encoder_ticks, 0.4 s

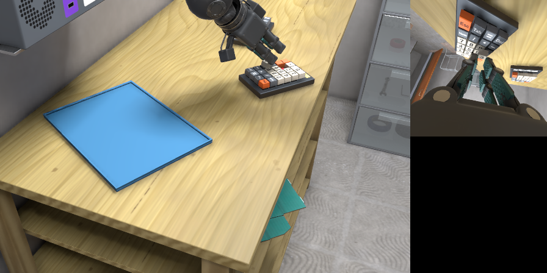R joints 134 46 17 96 100 96 -23, 637 -606 78, -47 -56 -68, 76 -65 0, 15. Torso joints 547. Camera 555 317 539, 19 -77 -61, -97 -25 1
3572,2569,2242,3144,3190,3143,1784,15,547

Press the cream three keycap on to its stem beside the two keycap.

3590,2604,2213,3137,3233,3172,1842,6,547
